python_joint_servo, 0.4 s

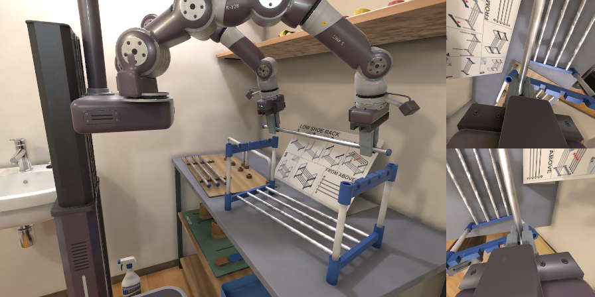R joints 29 56 14 55 17 44 -142, 592 -432 284, 28 8 -96, 94 19 29, 11. L joints -38 43 30 55 -20 43 -27, 524 -104 286, 27 8 -96, -94 -19 -28, 11. Torso joints 891. Base. Camera -12 -841 446, 39 88 -26, 92 -40 2
right.servo_j([0.503, 0.969, 0.247, 0.967, 0.293, 0.764, -2.473])
right.gripper.move(0.011)
left.servo_j([-0.656, 0.757, 0.518, 0.968, -0.343, 0.750, -0.473])
left.gripper.move(0.011)
torso.move(0.891)
base.move(0.000, 0.000, 0.000)

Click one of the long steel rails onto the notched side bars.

right.servo_j([0.524, 1.057, 0.230, 0.893, 0.304, 0.760, -2.501])
right.gripper.move(0.000)
left.servo_j([-0.680, 0.834, 0.506, 0.911, -0.350, 0.726, -0.441])
left.gripper.move(0.000)
